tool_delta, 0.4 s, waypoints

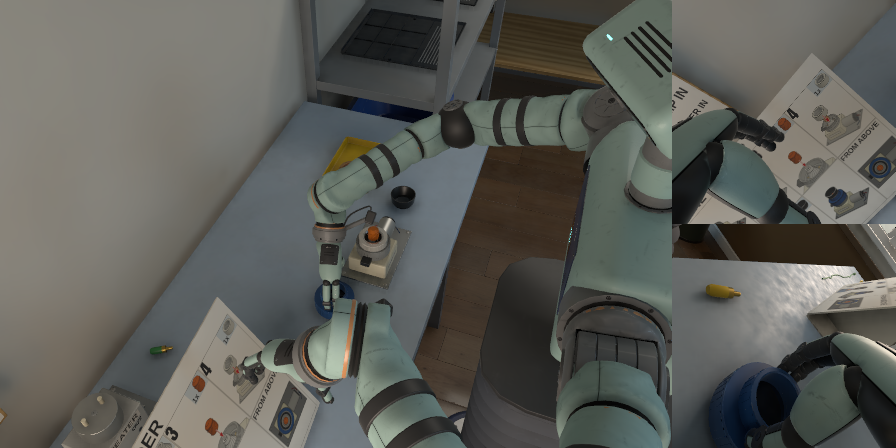R -41 950 713, 0 100 0, -14 0 -99, 50, tips 13 7 105, 20 69 105, 5 70 105. L -84 682 368, 0 100 0, 93 0 -37, 81, tips 13 10 103, 18 -89 104, 3 -90 105. Base. Camera 990, -3 73 69, 100 4 0

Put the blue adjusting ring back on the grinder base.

R506492461500500479485t502525496i499486498m500486497 L500500500
